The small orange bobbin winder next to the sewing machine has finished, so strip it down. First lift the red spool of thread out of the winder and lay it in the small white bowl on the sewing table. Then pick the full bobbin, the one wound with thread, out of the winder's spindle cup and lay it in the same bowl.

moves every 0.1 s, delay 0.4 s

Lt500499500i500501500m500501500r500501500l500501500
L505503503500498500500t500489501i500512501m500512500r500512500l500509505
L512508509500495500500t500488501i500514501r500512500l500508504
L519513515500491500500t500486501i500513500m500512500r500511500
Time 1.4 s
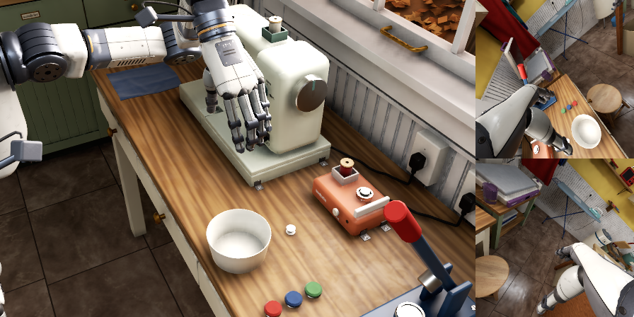C540 R435628324500600500546500411096t515488623i521606624m504606625r487607622l472604602e356591341 L496619412500600499453501588096t515512623i521394624m504394625r487393622l472396602e470617480

L524517518500486500500t500487500i500512500m500512500r500512500l501511503
L527518519500483500500t500488500i500512500m500512500r500512500l500513502
L526517519501482500500t500490500i500505500m500512500r500512500
L524516518501483500500t500496500i500505500m500505500r500505500l500502499
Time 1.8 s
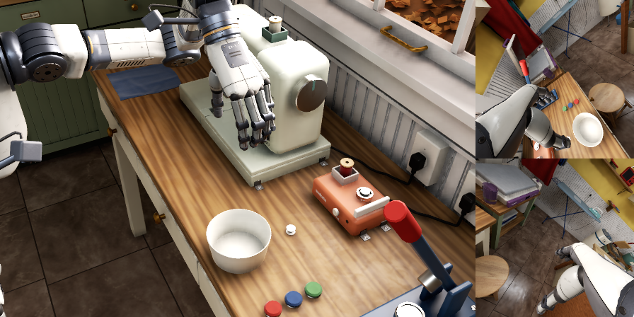C540 R435628324500600500546500411096t515488623i521606624m504606625r487607622l472604602e356591341 L500622415500600499447501585076t515499624i521409625m504406625r488406622l472406607e469620481

L523515517500482500500t500497500m500504500r500504500l500501499
L521514515500482499500t500497500
L520514515501482499500t501486498i500507499m500505499
L520514515501482500500t500495500i500503500m500502500e497500504
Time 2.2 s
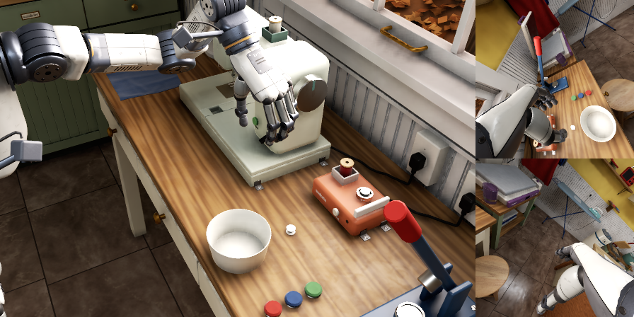C540 R435628324500600500546500411096t515488623i521606624m504606625r487607622l472604602e356591341 L512630423500600499427500568051t515486625i521420625m504420625r488420622l473419610e466625483

L520513514500482500500t500503500i500498500m500499500
L520512514500482499500
L520513514500482499500
L520514515501482500500
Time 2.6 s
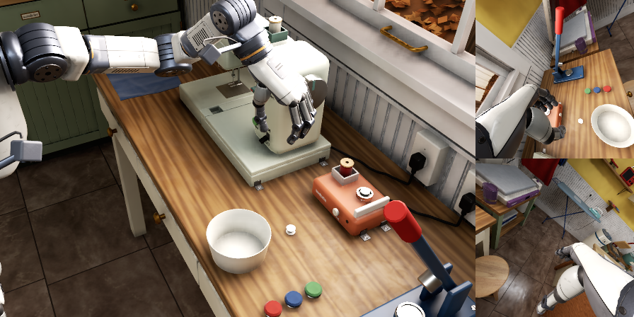C540 R435628324500600500546500411096t515488623i521606624m504606625r487607622l472604602e356591341 L520635429500600500413500549038t516478624i521426625m504424625r488422622l473420609e465627484

L520513515501482500500
L521513515500482499500
L521514515500482499500
L522515515500482500500
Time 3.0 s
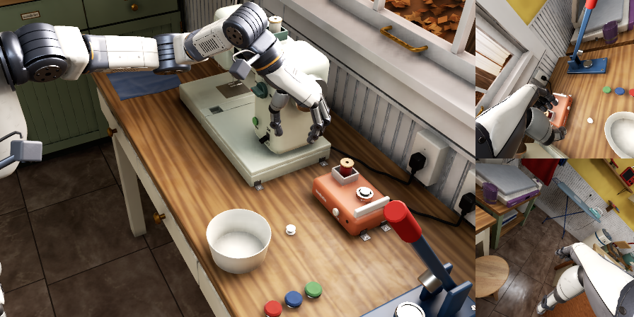C540 R435628324500600500546500411096t515488623i521606624m504606625r487607622l472604602e356591341 L529641435500600499403500524046t515484624i521422625m504422625r488422622l473420609e464627485

L523515516500482500500
L525517518501482499500e507487496
L527520519501483499500
L528524520500485500500
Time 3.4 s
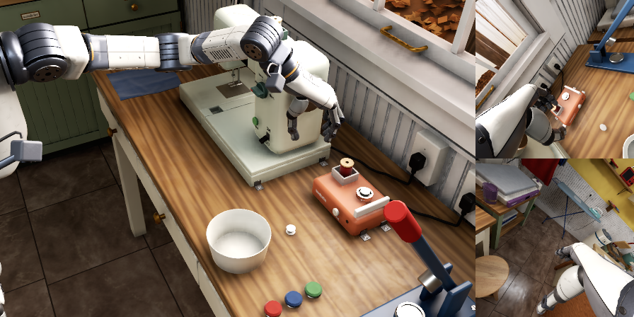C540 R435628324500600500546500411096t515488623i521606624m504606625r487607622l472604602e356591341 L539648442500600499400500493047t515484624i521422625m504422625r488422622l473420609e466625483

L528526519500489500500
L525526517500493500500
L520525514
L513522509500500499500
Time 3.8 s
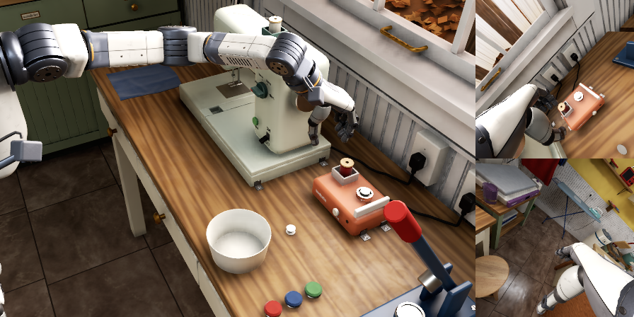C540 R435628324500600500546500411096t515488623i521606624m504606625r487607622l472604602e356592341 L551657451499600500405499469047t515484624i521422625m504422625r488422622l473420609e470618480

L507519505
L503513501
hold
L500501500
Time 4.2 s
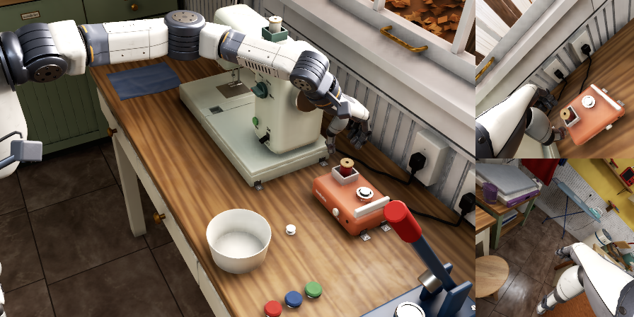C540 R435628324500600500546500411096t515488623i521606624m504606625r487607622l472604602e356591341 L560667457499600500407499462047t515484624i521422625m504422625r488422622l473420609e474610475

hold
Lt500499500i500501500m500501500r500501500l500502500
L502505499t500497500r500503500l500503500
L504513499t500493500i500504500m500502500
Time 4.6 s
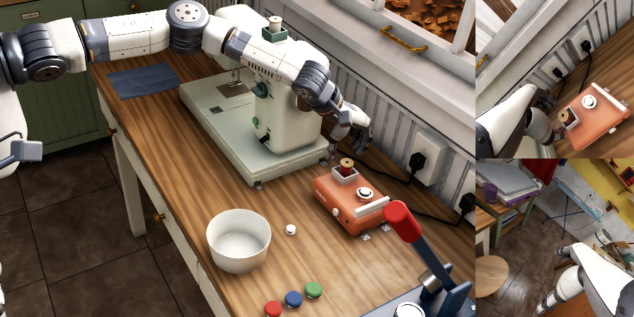C540 R435628324500600500546500411096t515488623i521606624m504606625r487607622l472604602e356591341 L560670458500600500407500463047t515484624i521422625m504422625r488422622l473420609e475606473

L505517498t500498500i500501500m500501500l500501500
L503517498t500494500i500503500m500502500
L501512499t500502500i500501500
hold
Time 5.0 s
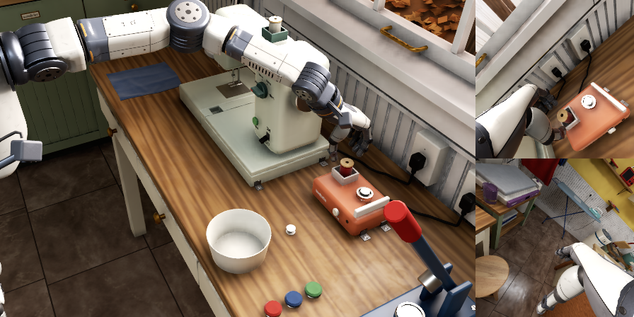C540 R435628324500600500546500411096t515488623i521606624m504606625r487607622l472604602e356592341 L561672457500600500407500463044t515482624i521423625m504423625r488423622l473422609e476604471

hold
Lt499500500i500501500m500501500r500501500l500502500
Lt500489500i500512500m500512500r500512500l500512500
Lr500512500l500512500
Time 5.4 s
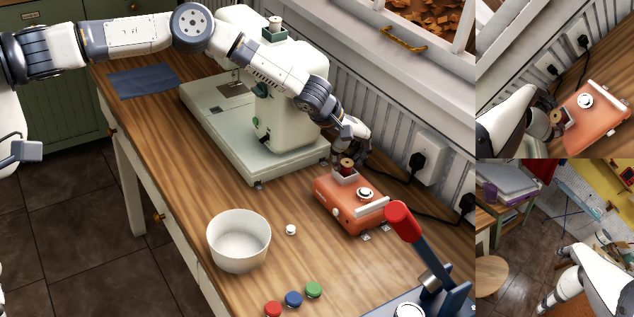C540 R435628324500600500546500411096t515488623i521606624m504606625r487607622l472604602e356591341 L562678457500600500407500463039t515480624i521426625m504425625r488424622l473423609e478603463

Lt500489500i500510500m500511500r500511500l500507500
Lt500498499i500501499m500499499r500504500l500503500
Lt501493498i500502499
Lt501489497i500504498m500500499
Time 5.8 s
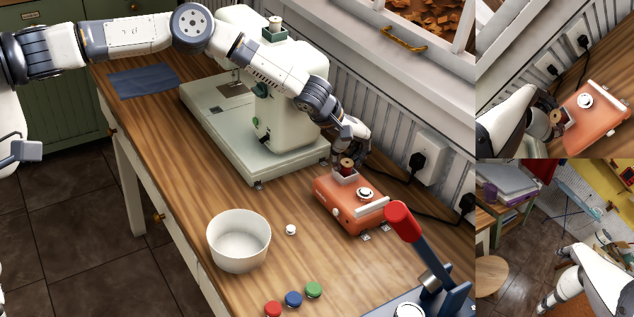C540 R435628324500600500546500411096t515488623i521606624m504606625r487607622l472604602e356591341 L562678456500600500407500463028t515475624i521432626m504432625r487431622l472430609e478603463

Lt501491497
Lt501491498i499508498m500504499r500502500l500502500
Lm500505499
Lm500504499
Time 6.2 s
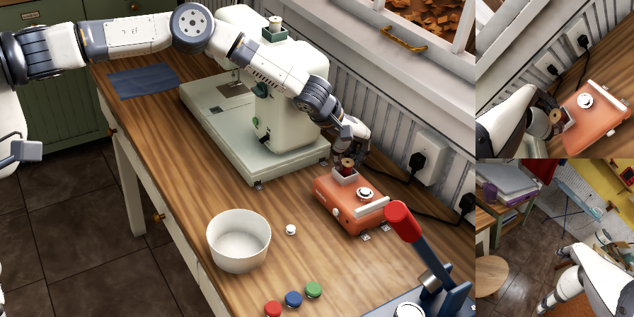C540 R435628324500600500546500411096t515488623i521606624m504606625r487607622l472604602e356592341 L562678457500600500407500463023t515472624i521433625m504433625r488438622l472435609e478603464

hold
hold
hold
Le499503504
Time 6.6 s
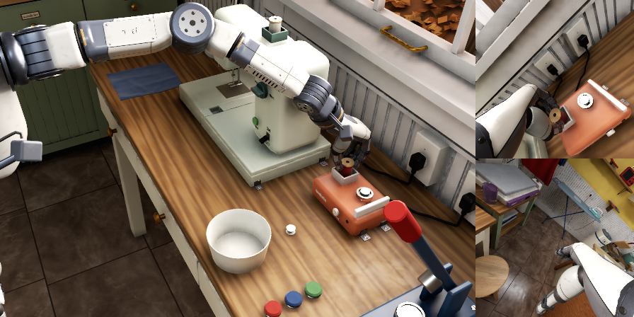C540 R435628324500600500546500411096t515488623i521606624m504606625r487607622l472604602e356592341 L562678457500600500407500463023t515472624i521434625m504435625r488440622l472437609e478603464

L500499501
L500494501
L500488499
L499482499
L498480499t500489497
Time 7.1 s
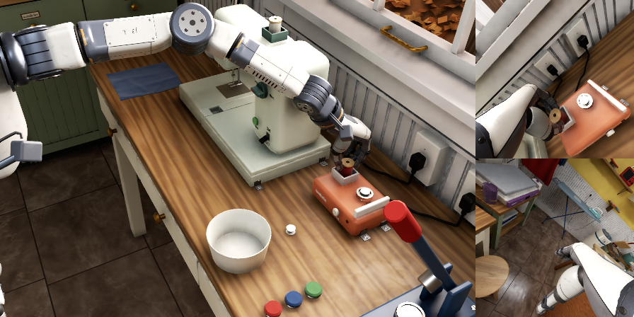C540 R435628324500600500546500411096t515488623i521606624m504606625r487607622l472604602e356592341 L562678456500600500407500463023t515472624i521434625m504435625r488440622l472437609e478603464

L492483495500502501500
L485489490501503501500e488531525
L483491487500504501500
L475493484501508502500
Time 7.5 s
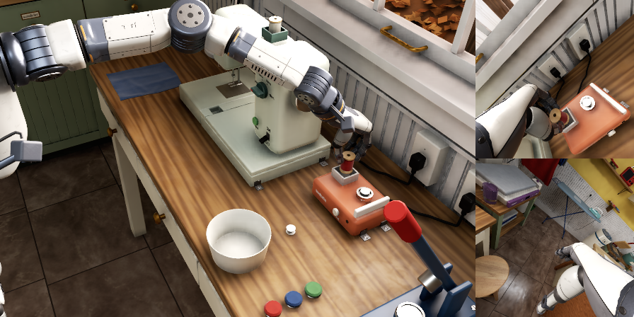C540 R435628324500600500546500411096t515488623i521606624m504606625r487607622l472604602e356592341 L562672457500600500407500463023t515472624i521434625m504435625r488440622l472437609e477603468

L464496479502513503500
L459498476502516503500
L460499476502518504500
L461500476503519505500
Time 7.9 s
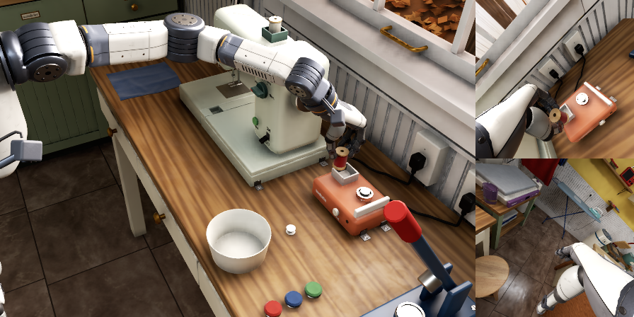C540 R435628324500600500546500411096t515488623i521606624m504606625r487607622l472604602e356591341 L554667451498600501405498470022t514472624i521434625m504435625r488440622l472437609e471617479

L463500477503519506500
L464501477502519506500e494502507
L464502477502519506500
L463501476502519505500
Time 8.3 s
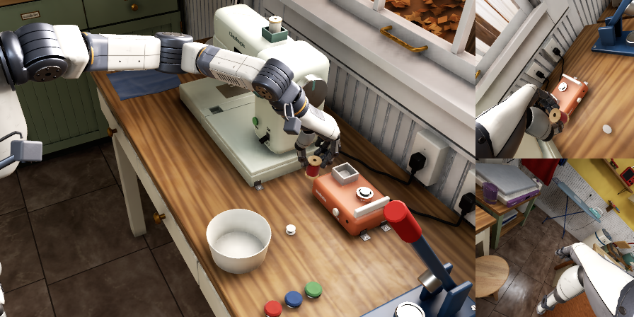C540 R435628324500600500546500411096t515488623i521606624m504606625r487607622l472604602e356591341 L536666441495600506400495495022t514472624i521434625m504435625r488440622l472437609e465626484

L462500475502518505500
L461501475502518505500
L460503475502517505500
L463506477502514504500
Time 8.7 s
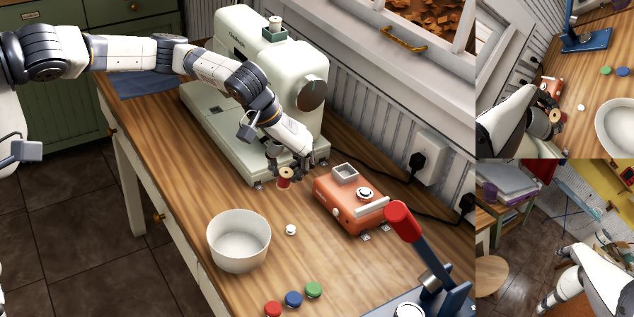C540 R435628324500600500546500411096t515488623i521606624m504606625r487607622l472604602e356591341 L521666431490599512403488522022t514472624i521434625m504435625r488440622l472437609e462628487

L469509480501510503500t502490498e504493498
L478513486500506503500
L487516492
L494512496
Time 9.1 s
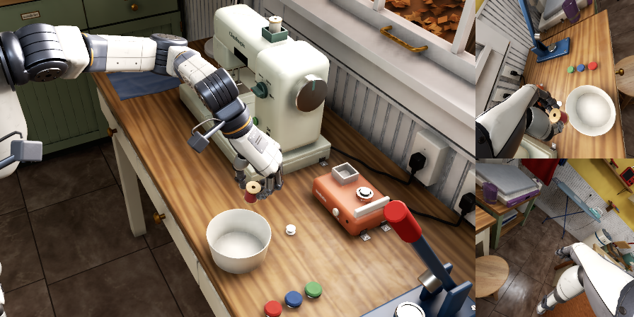C540 R435628324500600500546500411096t515488623i521606624m504606625r487607622l472604602e356591341 L505667422488598517411482543022t514472624i521434625m504435625r488440622l472437609e462628487

L498505498500500500500
hold
hold
L500502500
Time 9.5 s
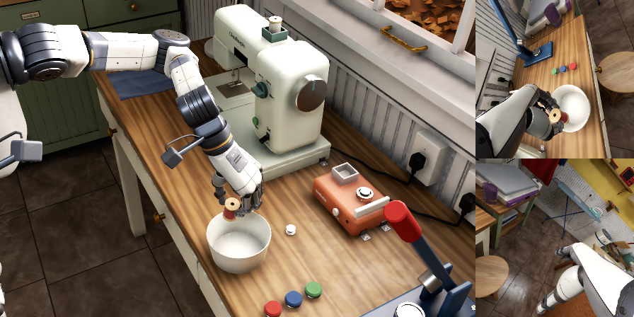C540 R435628324500600500546500411096t515488623i521606624m504606625r487607622l472604602e356591341 L497673417487597519415479549022t515472624i521434625m504435625r488440622l472437609e463626486

L500508500
L501516501
L501523501
L500527500
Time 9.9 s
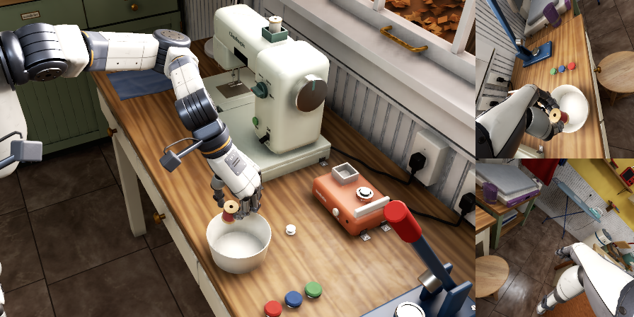C540 R435628324500600500546500411096t515488623i521606624m504606625r487607622l472604602e356591341 L497673417487597519415479549022t515472624i521434625m504435625r488440622l472437609e463626486

L500524499
L500521500
L500516500t500490497e502498499
L500512500e502498499
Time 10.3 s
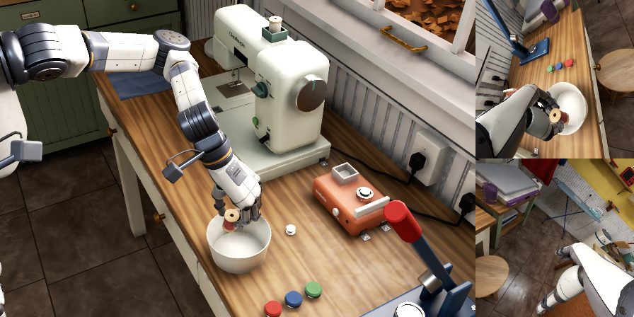C540 R435628324500600500546500411096t515488623i521606624m504606625r487607622l472604602e355591341 L497683417487597520415479549022t515472624i521434625m504435625r488440622l472437609e463627486

L500506500
hold
L500500500
hold
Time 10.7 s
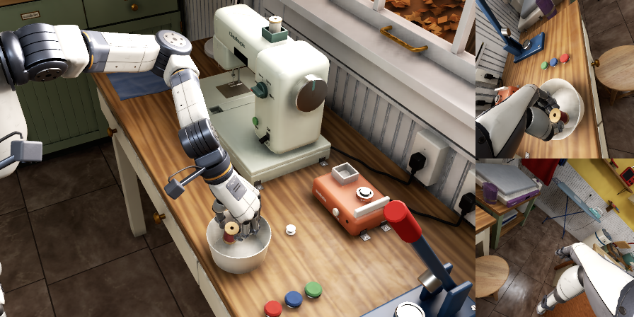C540 R435628324500600500546500411096t515488623i521606624m504606625r487607622l472604602e356592341 L497690417487597520415479549022t515472624i521434625m504435625r488440622l472437609e464627486

Lt500493499i500506499m500502500
Lt500498500i500502500m500501500
Lt500501500i500499500m500499500r500499500l500499500
Lt500503500i500497500m500497500r500496500l500496500
Lt500503500i500496500m500496500r500495500l500495500
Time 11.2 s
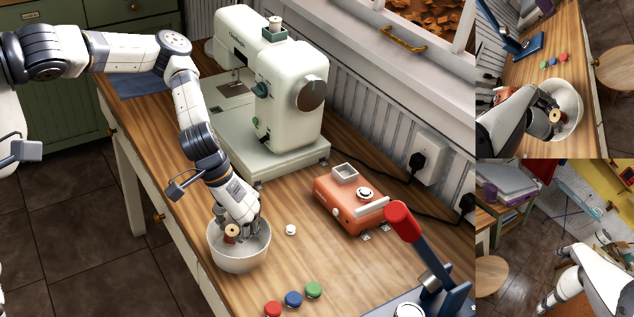C540 R435628324500600500546500411096t515488623i521606624m504606625r487607622l472604602e356591341 L497690417487597519415479549023t515472624i521434625m504434625r488440622l472437609e464627486

hold
Lm500498500r500492500l500493500
Lt501501500
hold
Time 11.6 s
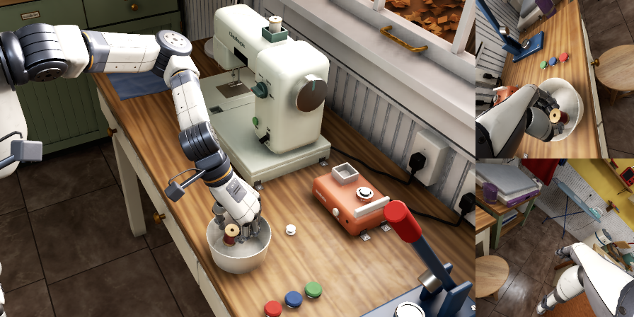C540 R435628324500600500546500411096t515488623i521606624m504606625r487607622l472604602e356591341 L497690417487597519415479549029t514475624i521431626m504432626r488436622l472434609e464627486

hold
L500499500
L501492499
L501484499
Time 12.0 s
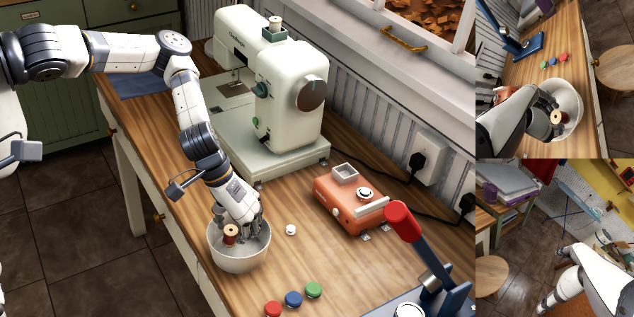C540 R435628324500600500546500411096t515488623i521606624m504606625r487607622l472604602e356591341 L497690417487597519415479549032t515476624i521430626m504430626r488429622l472428609e464627486

L502477498497497497500
L503475497494494495500
L503477498494493496500
L503480498495494497500
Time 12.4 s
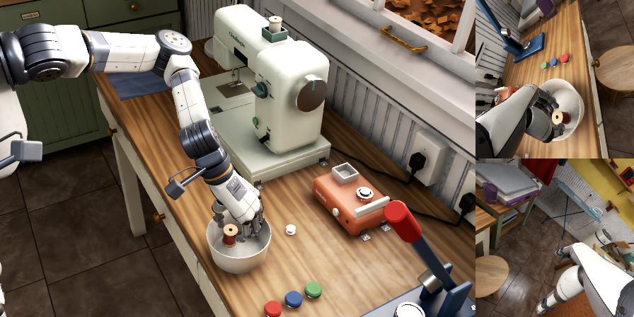C540 R435628324500600500546500411096t515488623i521606624m504606625r487607622l472604602e356591341 L497687417487597519415479549032t515477624i521430626m504430626r488429622l472427609e464627486

L502488498497497498500
L501496499
hold
hold
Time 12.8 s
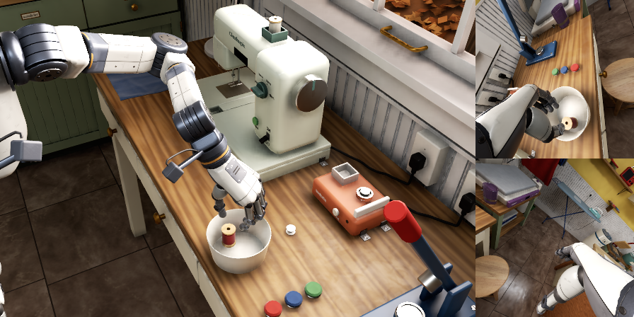C540 R435628324500600500546500411096t515488623i521606624m504606625r487607622l472604602e356591341 L499677415492599510410488543032t515477624i521430626m504430626r488429622l472427609e461630488

hold
Lt500504501i500495501m501503498r500501499
Lt500515502i498483502m501517486r501513493l501506499
Lt500526501i496473500m501524470r501527477l504521490
Lt500529498i495473497m502520457r502528458l507534469
Lt500520497i496483496m501509470r499515456l505524460
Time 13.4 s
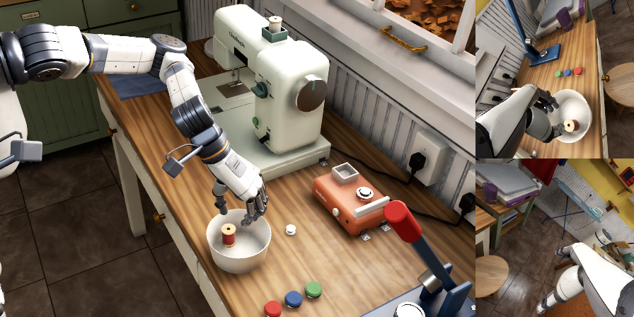C540 R435628324500600500546500411096t515488623i521606624m504606625r487607622l472604602e356591341 L499676415493599509410489542033t515478625i521428626m504430625r488429622l472427609e461630488

Lm501502483r501504475l501509466
Lm500500493l500500482
Lr501500498
L502500500500499500500t500491502i500506502r501499496l501500497
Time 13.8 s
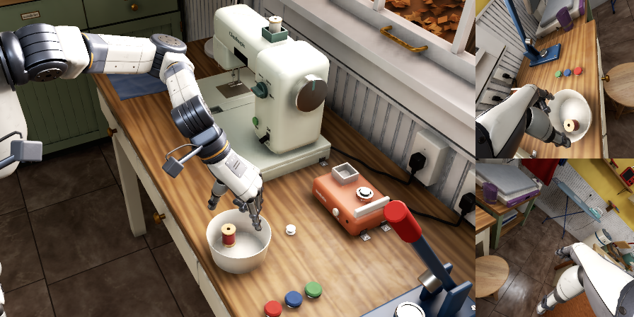C540 R435628324500600500546500411096t515488623i521606624m504606625r487607622l472604602e356591341 L499676415493599509410489542063t515506625i516399625m505456585r488460586l478458587e461630488

L511500501500496499500t500485502i500511502
L522501503499492498500t500487501i500512501
L529501504498488497500t500492498i500511496e508494494
L531501504498484496500t500495494i500510491
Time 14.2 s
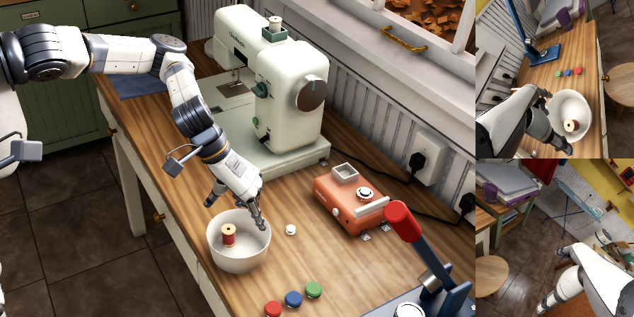C540 R435628324500600500546500411096t515488623i521606624m504606625r487607622l472604602e356591341 L499676415493599509410489542068t515510624i515396624m506457574r490460568l479461560e461630487

L530501504498483496500t501490488i501512483
L529500504498482496500t501489484i501511486
L529500505498482495500t501489488i501510492
L529500505498483495500t501490493i501510498
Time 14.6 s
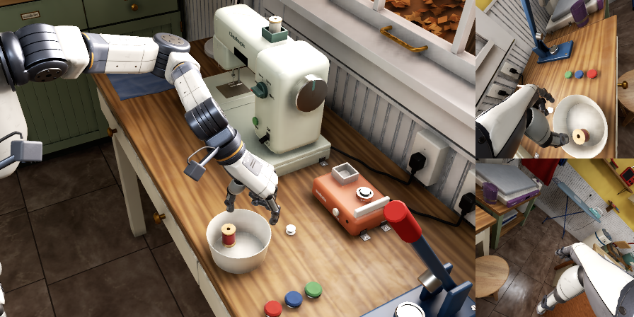C540 R435628324500600500546500411096t515488623i521606624m504606625r487607622l472604602e356592341 L509676416494600506405493529046t515495624i515412623m506457574r490460566l479461559e463628486

L533500506498483496500t501491498i501505500
L537498508498484496500t500497499i500504500
L543496512499490497500i500502500
L548494515500496499500t500501500
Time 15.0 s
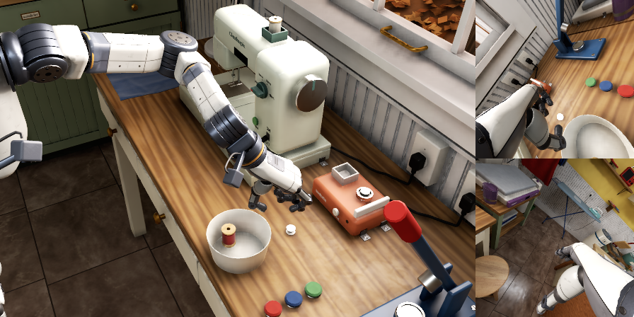C540 R435628324500600500546500411096t515488623i521606624m504606625r487607622l472604602e356592341 L524677418500600502400500499022t517480607i517429608m506457574r490460566l479461559e469624480

L549491518t500498500
L547490520t500499500i500502500
L541488522t500497499i501505499m500500498r500500497l500499498
L536486524t500499500i500501500m501500500r499500500l500499500
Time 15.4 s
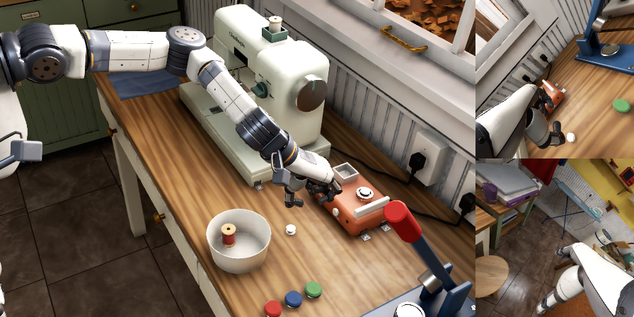C540 R435628324500600500546500411096t515488623i521606624m504606625r487607622l472604602e356592341 L542675424503600501402503483017t517476606i517432608m506457574r490460566l479461559e473620473

L530487523i500499500m500500501l500500501
L525488520t500500501r500500501
L520490516
L514492511
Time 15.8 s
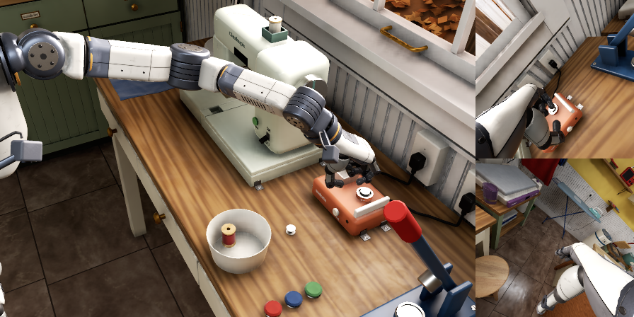C540 R435628324500600500546500411096t515488623i521606624m504606625r487607622l472604602e356592341 L561669434503600500402503482013t517474606i518435607m506457573r490460565l479460558e476624464

L508496505
hold
hold
L500500500
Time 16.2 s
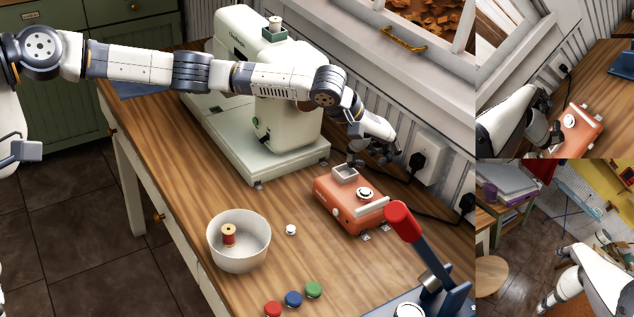C540 R435628324500600500546500411096t515488623i521606624m504606625r487607622l472604602e356592341 L570664442503600500402503482014t517474607i517433608m506457574r490460566l479461560e478621455

hold
hold
R500505500e500505500 L500505500e500504500
R500513500e500513500 L500513500e500512500
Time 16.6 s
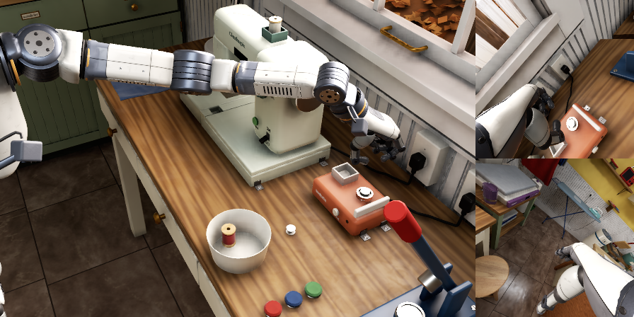C540 R435628324500600500546500411096t515488623i521606624m504606625r487607622l472604602e356592341 L570664442504600501402504482014t517474607i517433608m506457574r490460566l479461560e479620454

R500521500e500520500 L500521500e500519500
R500525500e499523499 L500525500e500523499
R500525500e499522499 L500524500e500522499
R500522500e500520500 L500522500e500520500
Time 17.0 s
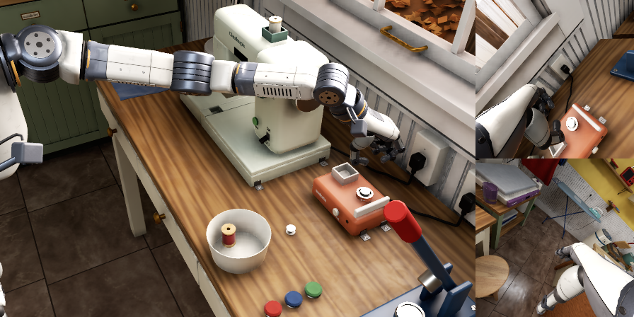C540 R435631324500600500546500411096t515488623i521606624m504606625r487607622l472604602e356594341 L571667442504600501402504482014t517474607i517433608m506457574r490460566l479461560e479623455

R500515500e500518501 L500516500e500518501
R500507500e500511501 L500507500e500512501
hold
hold
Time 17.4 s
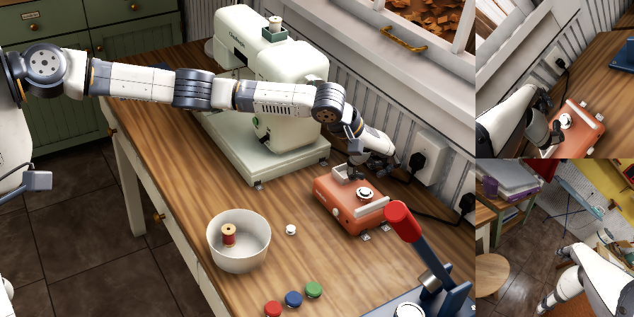C540 R435642324500600500546500411096t515488623i521606624m504606625r487607622l472604602e355604341 L571677442504600501402504482014t517474607i517433608m506457574r490460566l479461560e479632454

hold
R500501500
hold
L498506502
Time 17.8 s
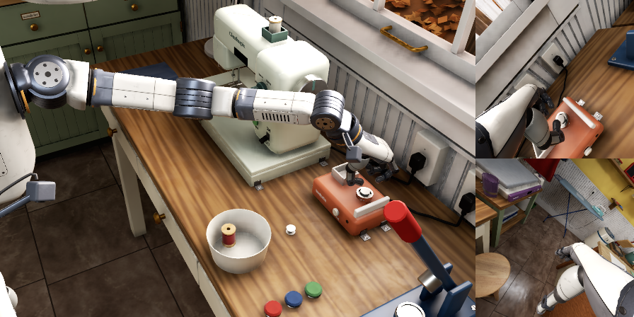C540 R435643324500600500546500411096t515488623i521606624m504606625r487607622l472604602e356606341 L570679442504600501402504482014t517474607i517433608m506457574r490460566l479461560e479635455

L497511505
L498514504
L499515502
L499514500
L500509500
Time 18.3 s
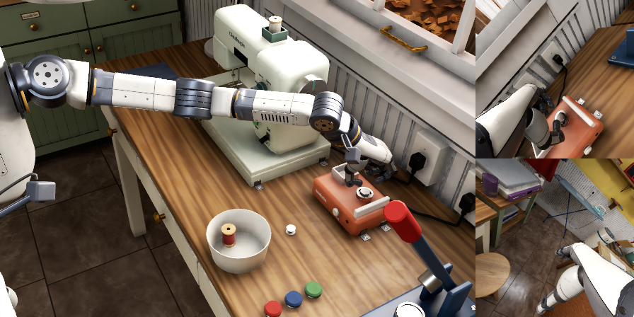C540 R435643324500600500546500411096t515488623i521606624m504606625r487607622l472604602e355606341 L570681443504600501402504483014t517474607i517433608m506457574r490460566l479461560e478636456

L500505500
hold
hold
hold
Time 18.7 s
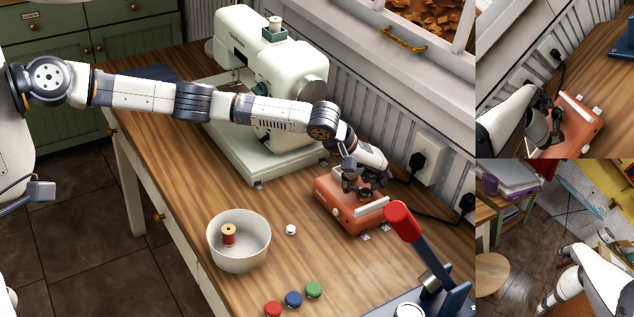C540 R435643324500600500546500411096t515488623i521606624m504606625r487607622l472604602e355606341 L570687444504600501402504482014t517474607i517433608m506457574r490460566l479461560e478638456

Lt501500500
L501500500t501495500i500505500
hold
Li500505500
